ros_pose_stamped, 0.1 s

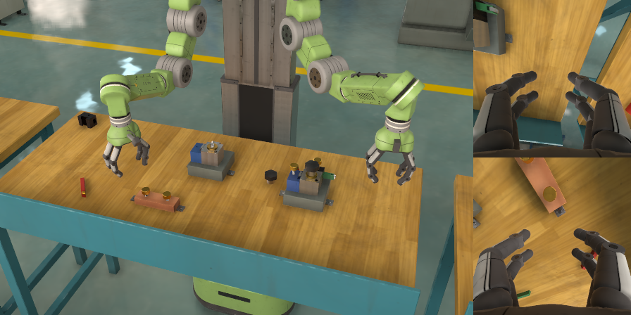R 458 -238 100, -1 1 -100, 86 -51 -2, 68, tips 19 -42 147, 18 42 147, -18 42 146, -18 -42 146. L 381 502 172, 0 0 -100, -18 98 0, 48, tips 19 32 147, 18 -32 147, -18 -32 147, -18 32 147. Base. Camera 1528 488 991, -77 -28 -57, -32 95 -2
right_pose: {position: {x: 0.4582, y: -0.2376, z: 0.1001}, orientation: {x: -0.869, y: -0.494, z: 0.005, w: 0.006}}
right_gripper: {position: 0.0678}
right_thumb: {thumb_x: 0.0189, thumb_y: -0.0416, thumb_z: 0.1468}
right_index: {index_x: 0.0184, index_y: 0.0422, index_z: 0.1467}
right_middle: {middle_x: -0.0184, middle_y: 0.0417, middle_z: 0.1463}
right_ring: {ring_x: -0.0184, ring_y: -0.0417, ring_z: 0.1463}
left_pose: {position: {x: 0.3806, y: 0.5022, z: 0.1724}, orientation: {x: -0.092, y: 0.996, z: -0.002, w: 0.001}}
left_gripper: {position: 0.0476}
left_thumb: {thumb_x: 0.0186, thumb_y: 0.0318, thumb_z: 0.1470}
left_index: {index_x: 0.0184, index_y: -0.0319, index_z: 0.1466}
left_middle: {middle_x: -0.0184, middle_y: -0.0315, middle_z: 0.1466}
left_ring: {ring_x: -0.0184, ring_y: 0.0317, ring_z: 0.1468}
base: {forward: 0.0000, left: 0.0000, turn_left: 0.000}

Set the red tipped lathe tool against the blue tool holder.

right_pose: {position: {x: 0.4834, y: -0.2830, z: 0.0856}, orientation: {x: -0.896, y: -0.444, z: -0.001, w: 0.000}}
right_index: {index_x: 0.0184, index_y: 0.0421, index_z: 0.1470}
right_middle: {middle_x: -0.0184, middle_y: 0.0412, middle_z: 0.1461}
right_ring: {ring_x: -0.0184, ring_y: -0.0414, ring_z: 0.1460}
left_pose: {position: {x: 0.3813, y: 0.5021, z: 0.1723}, orientation: {x: -0.092, y: 0.996, z: -0.001, w: 0.001}}
left_gripper: {position: 0.0477}
left_thumb: {thumb_x: 0.0186, thumb_y: 0.0317, thumb_z: 0.1470}
left_index: {index_x: 0.0184, index_y: -0.0322, index_z: 0.1467}
left_middle: {middle_x: -0.0184, middle_y: -0.0319, middle_z: 0.1467}
left_ring: {ring_x: -0.0184, ring_y: 0.0321, ring_z: 0.1469}
base: {forward: 0.0001, left: 0.0000, turn_left: 0.000}
